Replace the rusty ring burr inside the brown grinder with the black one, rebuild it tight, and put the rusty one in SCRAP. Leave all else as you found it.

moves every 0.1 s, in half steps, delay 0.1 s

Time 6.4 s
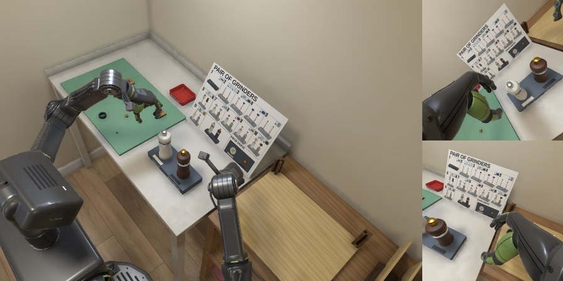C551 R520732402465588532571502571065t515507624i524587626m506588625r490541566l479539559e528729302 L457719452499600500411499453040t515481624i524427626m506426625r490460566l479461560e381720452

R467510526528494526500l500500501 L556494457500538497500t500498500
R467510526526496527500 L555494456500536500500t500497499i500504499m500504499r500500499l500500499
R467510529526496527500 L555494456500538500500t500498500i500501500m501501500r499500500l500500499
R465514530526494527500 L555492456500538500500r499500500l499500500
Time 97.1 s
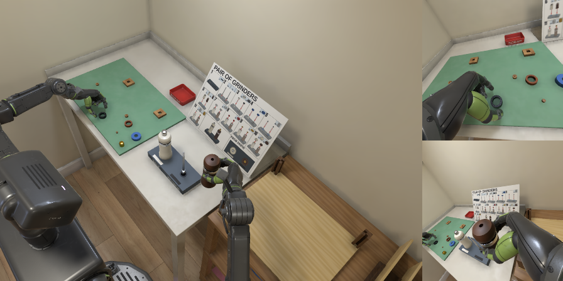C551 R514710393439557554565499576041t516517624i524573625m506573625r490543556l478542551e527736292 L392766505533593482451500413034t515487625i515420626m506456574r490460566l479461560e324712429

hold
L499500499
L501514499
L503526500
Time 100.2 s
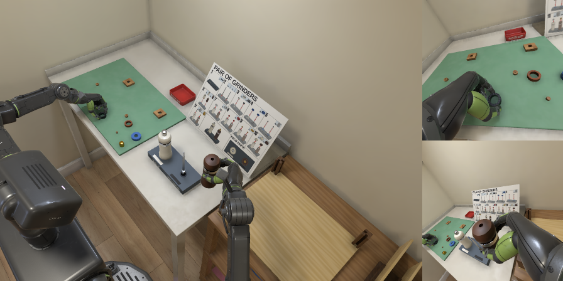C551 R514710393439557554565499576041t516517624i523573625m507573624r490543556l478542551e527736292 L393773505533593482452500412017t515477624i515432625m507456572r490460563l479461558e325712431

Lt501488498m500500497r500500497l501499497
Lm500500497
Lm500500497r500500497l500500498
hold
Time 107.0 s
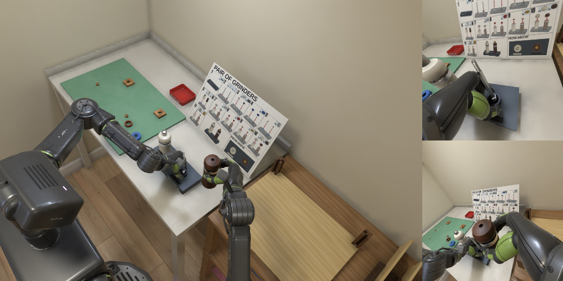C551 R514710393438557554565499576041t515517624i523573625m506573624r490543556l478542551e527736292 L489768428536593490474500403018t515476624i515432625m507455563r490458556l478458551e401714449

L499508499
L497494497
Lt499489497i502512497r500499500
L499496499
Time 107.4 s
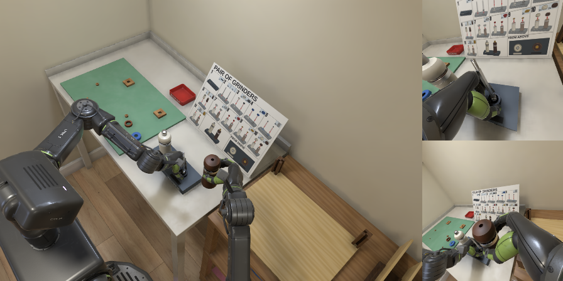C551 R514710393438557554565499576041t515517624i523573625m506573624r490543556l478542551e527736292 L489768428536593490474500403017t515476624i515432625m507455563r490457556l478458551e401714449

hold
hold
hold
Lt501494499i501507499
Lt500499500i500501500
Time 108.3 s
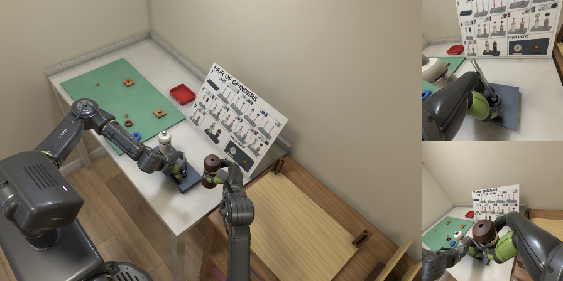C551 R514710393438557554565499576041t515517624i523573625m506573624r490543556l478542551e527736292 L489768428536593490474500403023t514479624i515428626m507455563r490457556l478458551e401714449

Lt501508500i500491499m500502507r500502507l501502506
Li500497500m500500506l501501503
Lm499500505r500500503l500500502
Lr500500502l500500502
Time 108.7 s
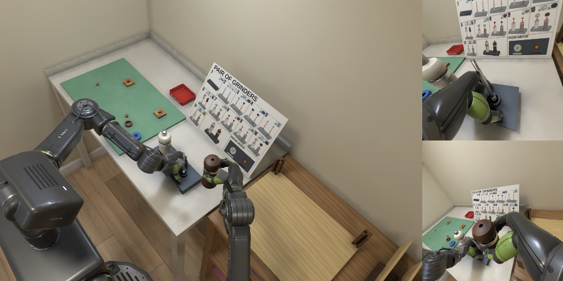C551 R514710393438557554565499576041t515517624i523573625m506573624r490543556l478542551e527736292 L489768428536593490474500403037t515489624i515417625m507457571r490459563l478460555e401714449

L499486499m500500502r500500502
L499464499r500500502
L497436500r500500502l500500502
L497410500m500500501e497454500
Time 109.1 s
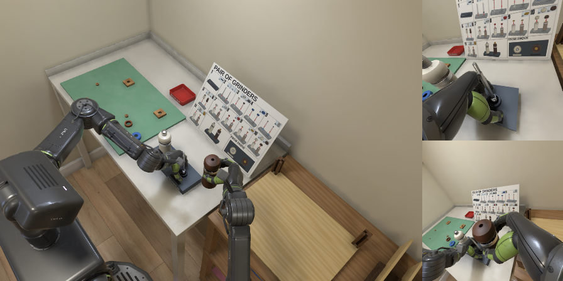C551 R514710393438557554565499576041t515517624i523573625m506573624r490543556l478542551e527736292 L489763428536593490474500403037t515489624i515418626m506457574r490459565l478460558e400711449

L499396499l501500501e499446499
L499388499l501501501e499440496
L500388500
L499388501
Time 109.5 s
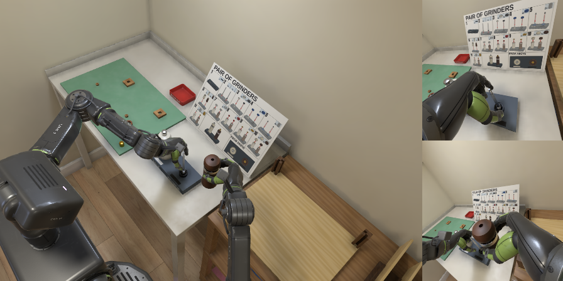C551 R514710393438557554565499576041t515517624i523573625m506573624r490543556l478542551e527736292 L488741428536593490474500403037t515489624i515418626m506457574r490459566l479461559e400699449

L484404512500504500500
L455432537500510500500
L432462560500514500500
L419486572500516500500e384516515
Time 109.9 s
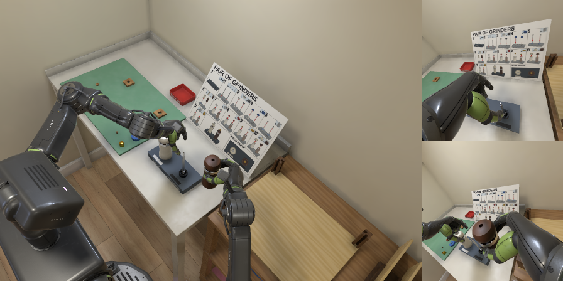C551 R514710393438557554565499576041t515517624i523573625m506573624r490543556l478542551e527736292 L483724433536593489469500405037t515489624i515418626m506457574r490459566l479461560e388695450

L417500575499516499500e383520505
L418504573499516499500
L419512572500516500500
L421522571500514500500
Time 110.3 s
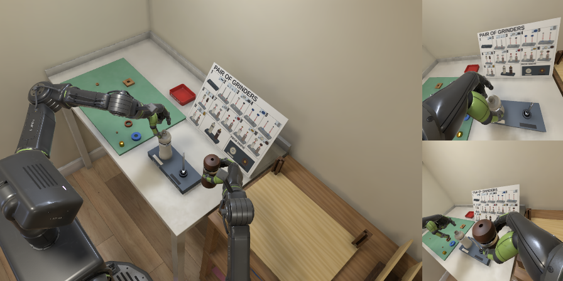C551 R514710393438557554565499576041t515517624i523573625m506573624r490543556l478542551e527736292 L465724449535593484458500409037t515489624i515418626m506457574r490459566l479461560e363701450

L424534568500510500500
L428546564500506500500
L432558560500504500500
L435566554
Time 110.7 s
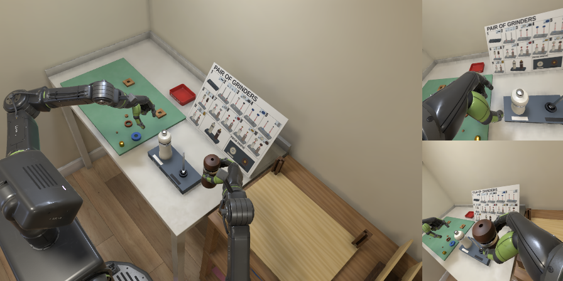C551 R514710393439557554565499576041t515517624i523573625m506573624r490543556l478542551e527736292 L450733464533593482452500412037t515489624i515418626m506457574r490459566l479461560e345708444

L440572550
L444576548
L454580539
L471582522
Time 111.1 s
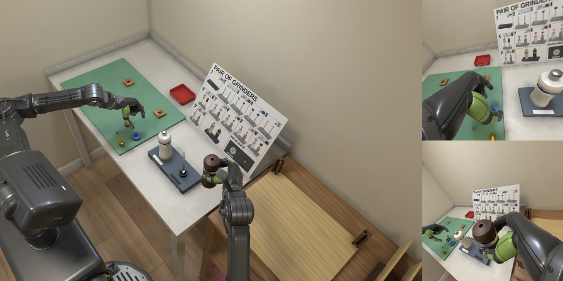C551 R514710393439557554565499576041t515517624i523573625m506573624r490543556l478542551e527736292 L437749475533593481452500413037t515489624i515418626m506457574r490459566l479461560e335711439

L487576507
L497556500
L499536499
L500516497
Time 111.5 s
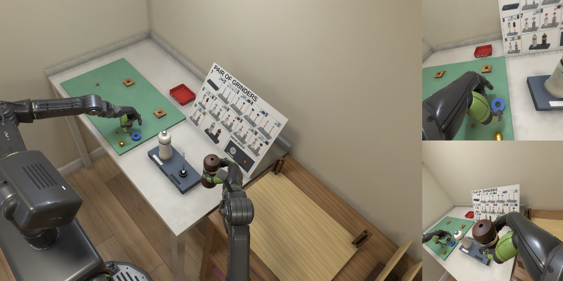C551 R514710393439557554565499576041t515517624i523573625m506573624r490543556l478542551e527736292 L435764477533592481452500413037t515489624i515418626m506457574r490459566l479461560e335712439

L500504497501500501500
L500498497
hold
hold
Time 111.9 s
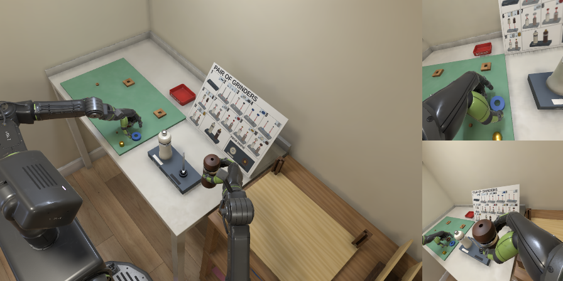C551 R514710393439557554565499576041t515517624i523573625m506573624r490543556l478542551e527736292 L435765477533593482452500413037t515489624i515418626m506457574r490459566l479461560e335712439

hold
hold
L501496496
hold
L501496496
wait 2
L500512497
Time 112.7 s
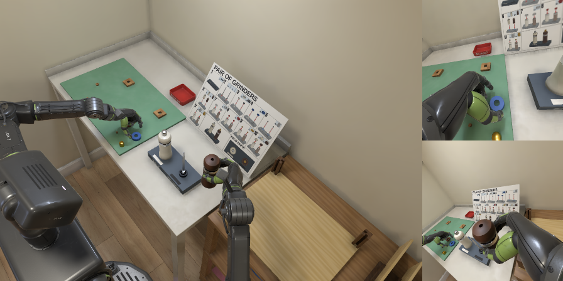C551 R514710393439557554565499576041t515517624i523573625m506573624r490543556l478542551e527736292 L435765477533593482452500412037t515489624i515418626m506457574r490459566l479461560e335712439

L500528494
L500534494
L499530496
L497518497
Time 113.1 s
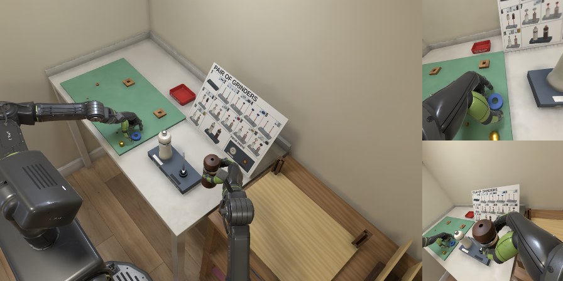C551 R514710393439557554565499576041t515517624i523573625m506573624r490543556l478542551e527736292 L435771476533593482452500413037t515489624i515418626m506457574r490459566l479461560e336713439

hold
hold
hold
Lt500495500i500505500
hold
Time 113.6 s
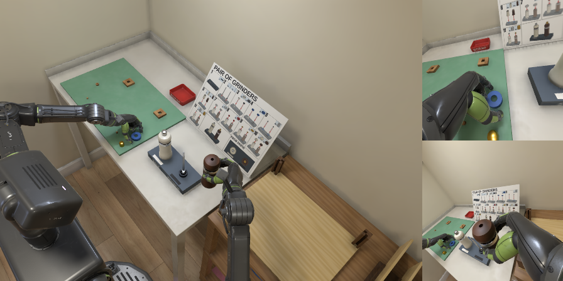C551 R514710393439557554565499576041t515517624i523573625m506573624r490543556l478542551e527736292 L435773476533593482452500412035t515488624i515419626m506457574r490459566l479461560e336713439

Lt500495500i500505500
Lt500496500i500506500
Lt500496500i500506500
Lt500496500i500506500
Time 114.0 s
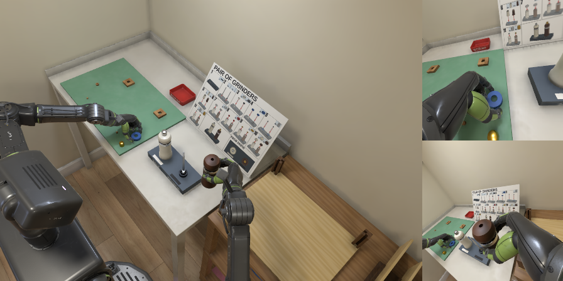C551 R514710393439557554565499576041t515517624i523573625m506573624r490543556l478542551e527736292 L435773476533593482452500412026t515482624i515427626m506457574r490459566l479461560e336713439

Lt500496500i500506500
Lt500498500i501504499
Lt500494499i501508498m500500498r500500498l500500498
Lt501489498i502511497m500500497r500500497l501500497
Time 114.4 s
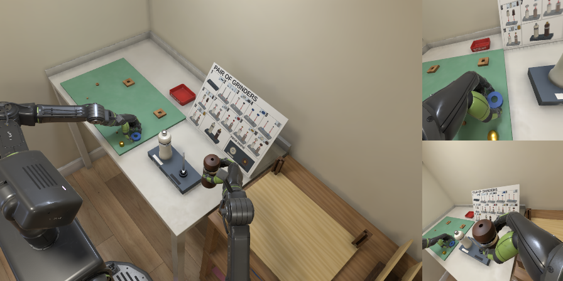C551 R514710393439557554565499576041t515517624i523573625m506573624r490543556l478542551e527736292 L435773476533593482452500412024t515482624i515429625m506457574r490459566l479461559e336713439

Lt501488498i501510498m500500497r500500497
Lt501487498i501511498m500500497r500500497l501499497
Lm500500497r500500497
Lt501488498m500500497r500500497l500500498
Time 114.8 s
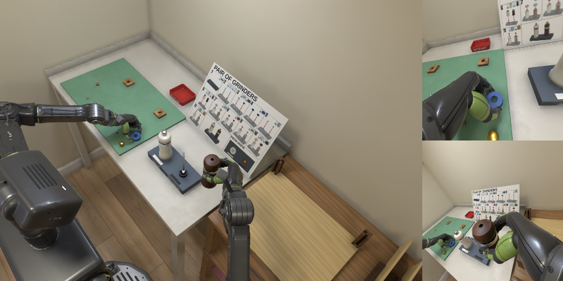C551 R514710393439557554565499576041t515517624i523573625m506573624r490543556l478542551e527736292 L435773476533593482452500412023t515481624i515430625m506457570r490460562l479460555e336713439

Lm500500497r500500497l500500498
L500484497
L501460499m500500497r500499497l500499498
L506432494501498499500
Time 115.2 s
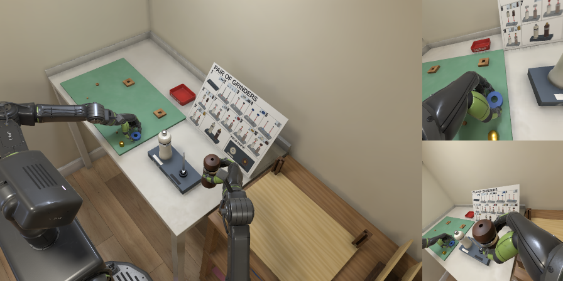C551 R514710393439557554565499576041t515517624i523573625m506573624r490543556l478542551e527736292 L435769476533593482452500412023t515481624i515430625m506457566r490459558l479460553e336713439

L513410485500496500500
L526402472500492500500m500499498r500499499l500499499
Re500502500 L542404460500488500500e531486520
L552408453500484500500e546482528
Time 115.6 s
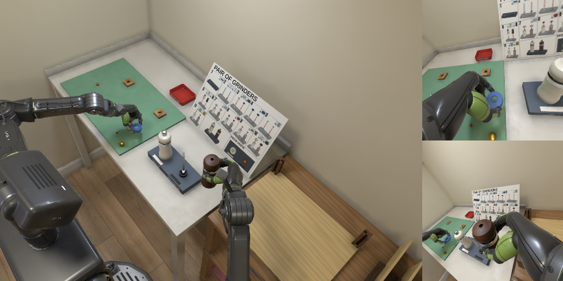C551 R514710393439557554565499576041t515517624i523573625m506573624r490543556l478542551e527736292 L440750471534593484457500410023t515481624i515430625m506456564r490458557l478458551e338711441

L555410450500484500500m500499499r499499499e557482531
L555416447500484500500e566478531
L558420445500484500500e577472531
L563430439500486500500e591466529
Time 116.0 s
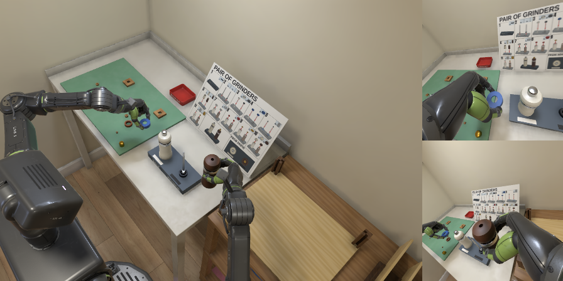C551 R514710393438557554565499576041t515517624i523573625m506573624r490543556l478542551e527736292 L452732461536593489469501405024t515481624i515430625m506455563r489458556l478458551e352706447

L569444433500490503500e601464525
L575458428501494501500e606464518
L581474425e609468509
Rm500484495 L581488425500498500500e607474502
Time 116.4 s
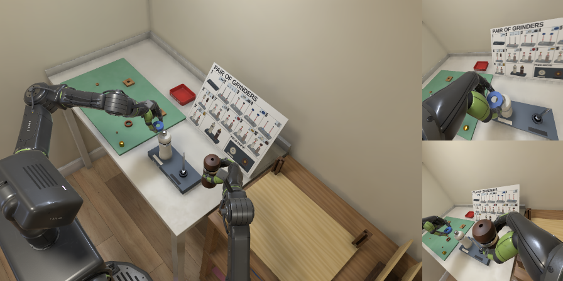C551 R514710393438557554565499576041t515517624i523573625m506573624r490543556l478542551e527736292 L468724446536593491474501403024t515481624i515430625m506455563r489458556l478458551e374698451

L581492425e610478494
L578498425e605484488
L573506429e597486482
L555518447
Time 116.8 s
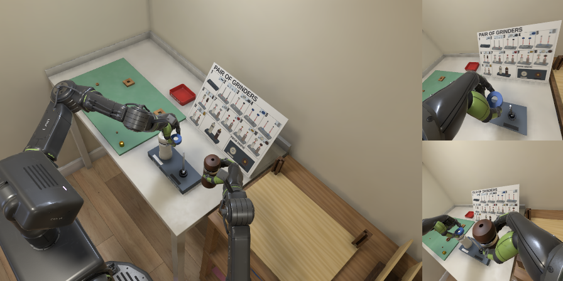C551 R514710393438557554565499576041t515517624i524573625m506574625r490543556l478542551e527736292 L485724431536593491475500403024t515481624i515430625m506455563r489458556l478458551e396694449

L525528474
L503528494
L496516501
L497506500
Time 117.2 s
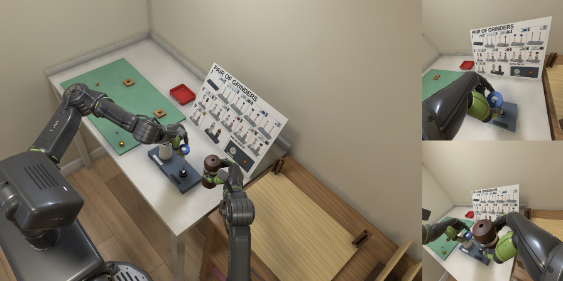C551 R514710393438557554565499576041t515517624i524573625m506574625r490543556l478542551e527736292 L489729428536593491474500403024t515481624i515430625m506455563r489458556l478458551e401696448

hold
L499498499
hold
hold
hold
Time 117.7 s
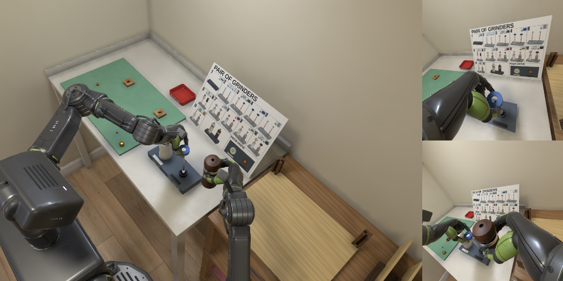C551 R514710393438557554565499576041t515517624i524573625m506574625r490543556l478542551e527736292 L489730428536593490474500403024t515481624i515430625m506455563r489458556l478458551e401696448

hold
L496498501
hold
hold
hold
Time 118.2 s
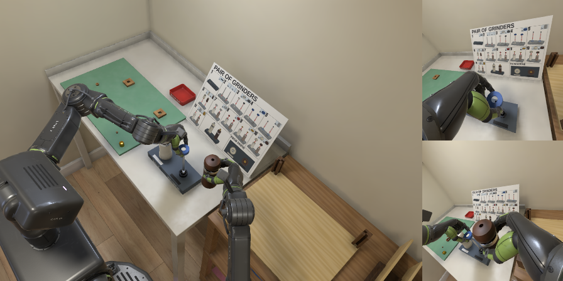C551 R514710393438557554565499576041t515517624i524573625m506574625r490543556l478542551e527736292 L488730428536593490474500403024t515481624i515430625m506455563r489458556l478458551e400696448

L497508500
L499522501
L499538501
L497552500
L499566499e497530506
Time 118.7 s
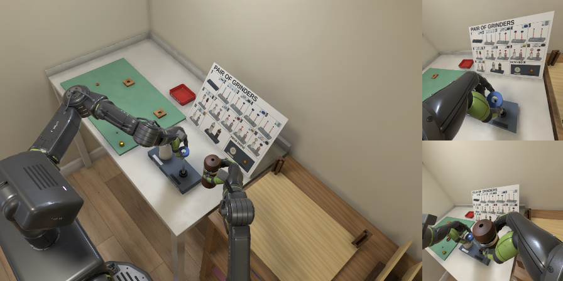C551 R514710393438557554565499576041t515517624i524573625m506574625r490543556l478542551e527736292 L489736428536593490474500403024t515481624i515430625m506455563r489458556l478458551e400701449

L499576499e497536506
L497578500e500536503
L496576499
L497558497
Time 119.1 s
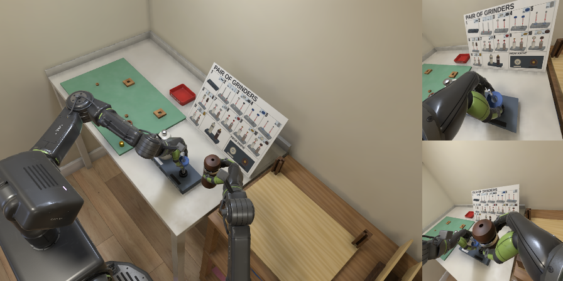C551 R514710393438557554565499576041t515517624i524573625m506574625r490543556l478542551e527736292 L489752428536593490474500403024t515481624i515430625m506455563r489458556l478458551e400708449

Rt504532491 L499540499
L499520499
L497508500
hold
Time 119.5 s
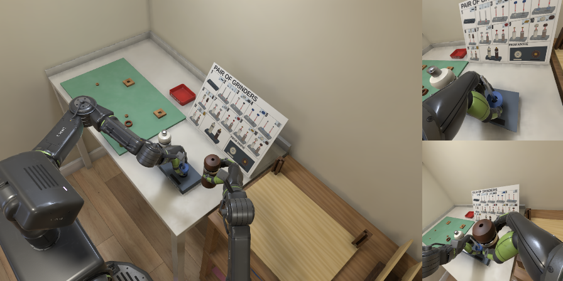C551 R514710393438557554565499576041t516517624i524573625m506573625r490543556l478542551e527736293 L489760428536593490475500403024t515481624i515430625m506455563r489458556l478458551e400712449

hold
hold
L499500499
L499504499
L499508499
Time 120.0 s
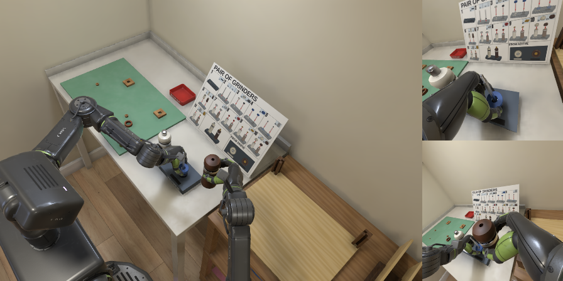C551 R514710393438557554565499576041t516517624i524573625m506573625r490543556l478542551e527736293 L489761428536593490475500403024t515481624i515430625m506455563r489458556l478458551e400712449

L497508500
L497508500
L497508500
L500510500
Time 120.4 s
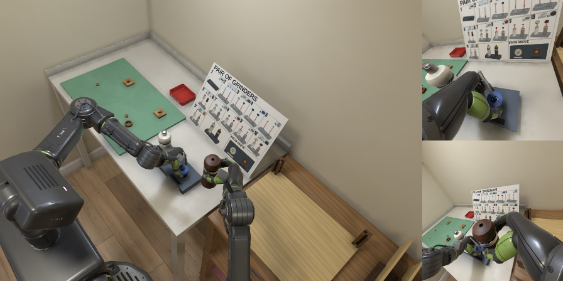C551 R514710393438557554565499576041t516517624i524573625m506573625r490543556l478542551e527736293 L488763428536593490475500403024t515481624i515430625m506455563r489458556l478458551e400713449

L500510500
L499506499
hold
hold
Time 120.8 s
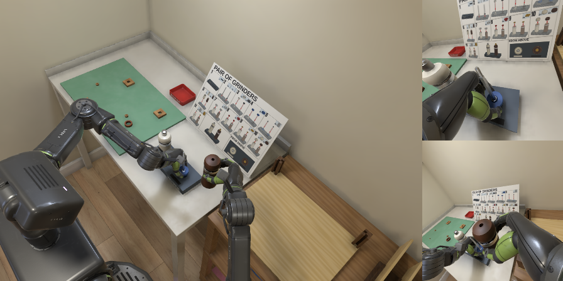C551 R514710393438557554565499576041t516517624i524573625m506573625r490543556l478542551e527736293 L489765428536593490475500403024t515481624i515430625m506455563r489458556l478458551e400714449

hold
Rt502532491
hold
L497502497
L497506497
L499508499
L497508500
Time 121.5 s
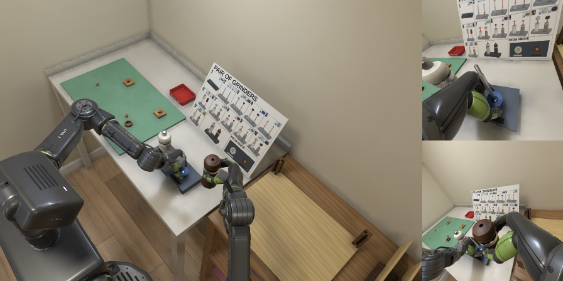C551 R514710393438557554565499576041t516517624i524573625m506573625r490543556l478542551e527736293 L489766428536593490475500403024t515481624i515430625m506455563r489458556l478458551e400715449

L497508500
L497508500
L499508499
L499508499
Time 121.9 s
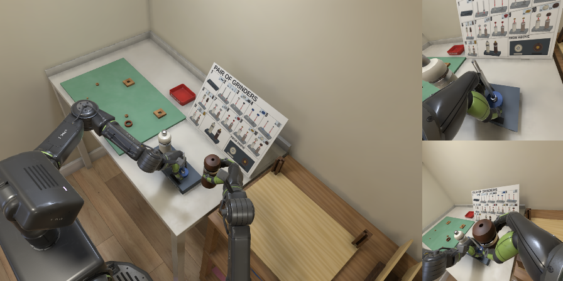C551 R514710393438557554565499576041t516517624i524573625m506573625r490543556l478542551e527736293 L488768428536593490475500403024t515481624i515429625m506455563r489458556l478458551e400716449

L499496499
hold
hold
hold
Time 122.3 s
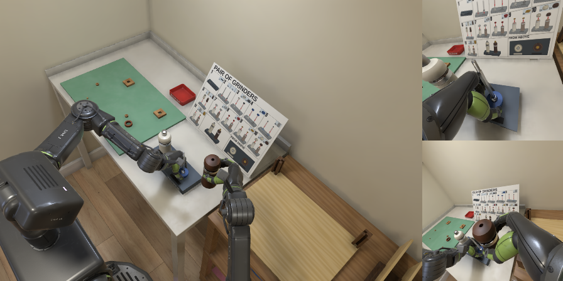C551 R514710393438557554565499576041t516517624i524573625m506573625r490543556l478542551e527736293 L489768428536593490475500403023t516480624i515429625m506455563r489458556l478458551e400716449

hold
hold
Lt500494499i500506499
Lt500499500i500501500
Lt500502500i500498500
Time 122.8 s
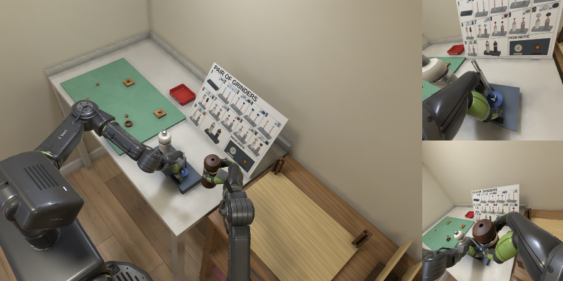C551 R514710393438557554565499576041t516517624i524573625m506573625r490543556l478542551e527736293 L489768428536593490475500403025t516481624i515429626m506455563r489458556l478458551e400716449

Lt500504500i500496500
Lt500509500i500490500m500501502r500501502l500501501
Li501490500m500501506r500501504l501502503
Lt500503500i501494500m500502507l501503504
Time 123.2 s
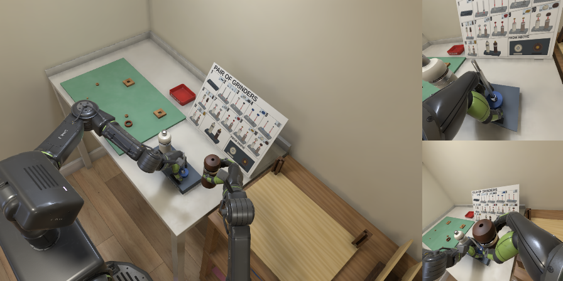C551 R514710393438557554565499576041t516517624i524573625m506573625r490543556l478542551e527736293 L489768428536593490475500403036t515489624i515419626m506456565r490459558l478460553e400716449

Lm500501507r500501506l501501505
L497486500m500500505
L497464500m500499504r500501505l500500503
L499436499r500500502
